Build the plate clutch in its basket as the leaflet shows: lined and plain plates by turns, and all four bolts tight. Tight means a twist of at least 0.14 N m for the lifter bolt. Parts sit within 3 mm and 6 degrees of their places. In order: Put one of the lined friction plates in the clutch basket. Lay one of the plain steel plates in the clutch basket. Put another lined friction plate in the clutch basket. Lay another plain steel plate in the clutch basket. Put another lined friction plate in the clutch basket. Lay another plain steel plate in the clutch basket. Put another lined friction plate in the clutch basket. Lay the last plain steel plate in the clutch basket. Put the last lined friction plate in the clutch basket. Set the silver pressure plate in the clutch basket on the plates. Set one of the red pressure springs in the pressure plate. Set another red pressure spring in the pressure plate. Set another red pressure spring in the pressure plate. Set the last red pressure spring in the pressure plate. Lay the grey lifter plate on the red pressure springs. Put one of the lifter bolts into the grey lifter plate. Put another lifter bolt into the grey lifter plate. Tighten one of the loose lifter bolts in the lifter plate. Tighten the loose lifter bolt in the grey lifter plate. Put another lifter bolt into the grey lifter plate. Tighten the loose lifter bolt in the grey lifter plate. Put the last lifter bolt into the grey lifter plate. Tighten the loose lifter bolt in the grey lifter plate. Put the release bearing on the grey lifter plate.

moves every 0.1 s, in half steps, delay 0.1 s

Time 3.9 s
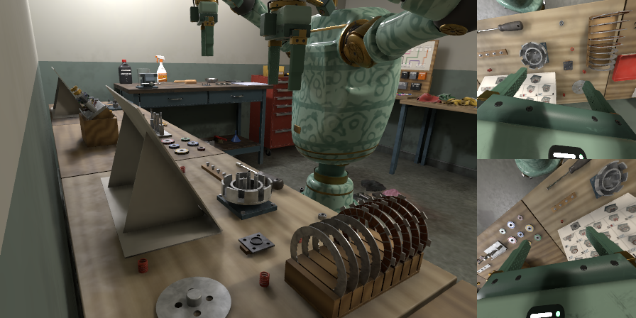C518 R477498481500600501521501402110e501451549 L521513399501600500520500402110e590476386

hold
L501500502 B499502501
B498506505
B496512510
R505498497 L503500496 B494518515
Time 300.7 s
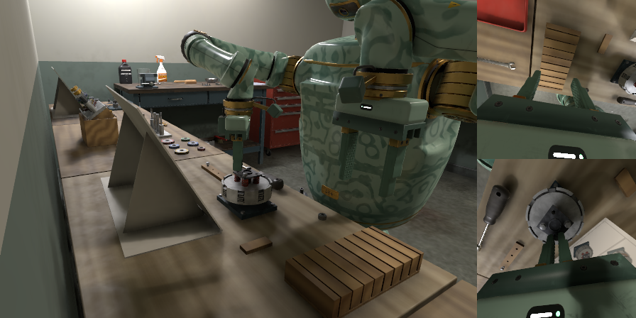C518 R501562423500600500480500402009e469493486 L548544355500600500448500585060e609499318

R499500502501622498500
R499500502501622498500
R499500502501624498500
R499500502501622498500
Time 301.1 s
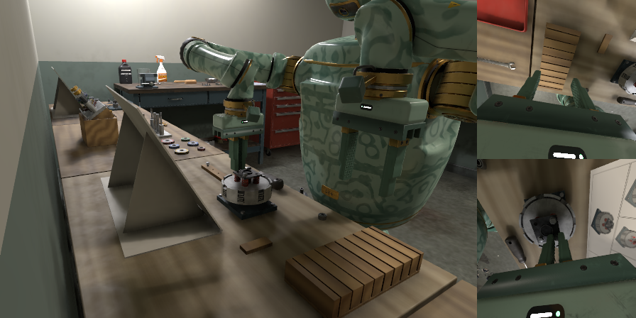C518 R501562423500600500411500454009e468498487 L548544355500600500448500585060e609499318

R499500502501622498500
R499500502501622498500
R499500502503622499500
R497500501503622499500
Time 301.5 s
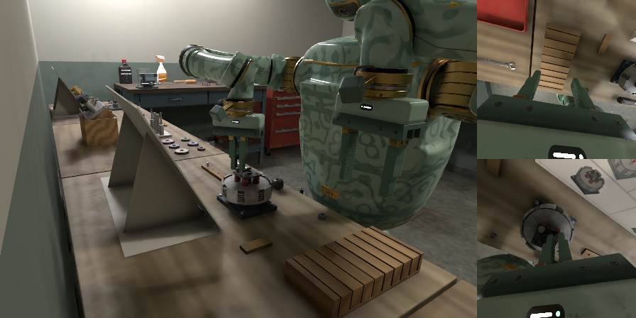C518 R501562423500600500408500540009e467503487 L548544355500600500448500585060e609499318

R497500501500622500500
R497500501500624500500e498536499
R497500501501624498500
R496500502501622498500
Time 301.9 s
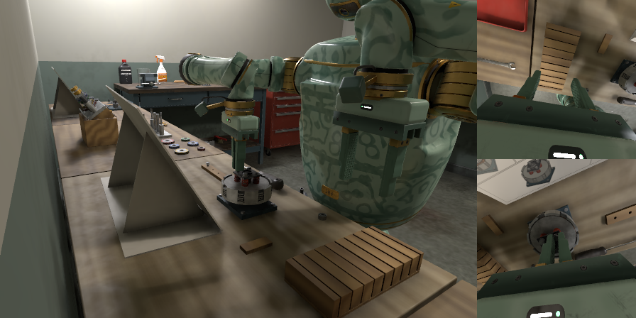C518 R501562423500600500473500596009e467509487 L548544355500600500448500585060e609499318

R496500502502622501500
R496500502502624501500
R496500502501614498500
R498500503501574498500
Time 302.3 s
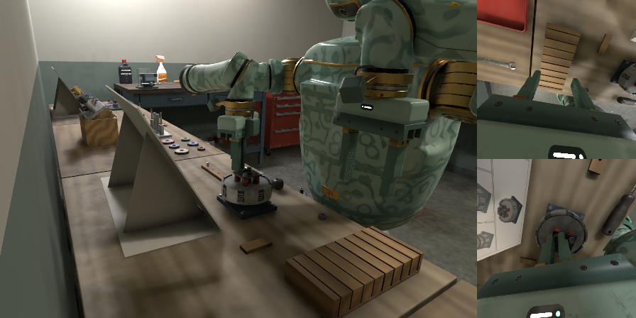C518 R501562423500600500558500582009e467516486 L548544355500600500448500585060e609499318

hold
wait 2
R499500502500500500500
hold
hold
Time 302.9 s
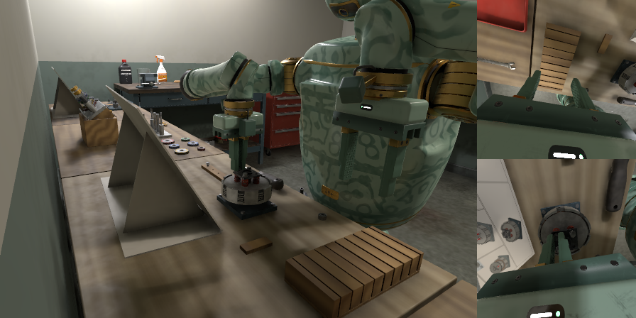C518 R501562423501600499581500558009e467519486 L548544355500600500448500586060e609499318

hold
R500500500500500500500
hold
hold
hold
R500500500500500500500
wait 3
R499500502500494500510
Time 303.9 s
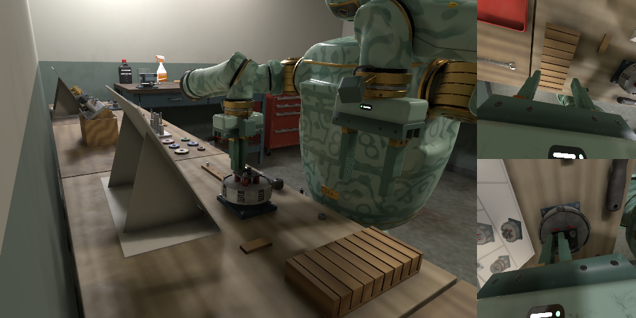C518 R501562423501600500582500558009e467519486 L548544355500600500448500586060e609499318

R498500503501482503508
R498500503501456503500
R501498503500430500500
R502498501500406500500
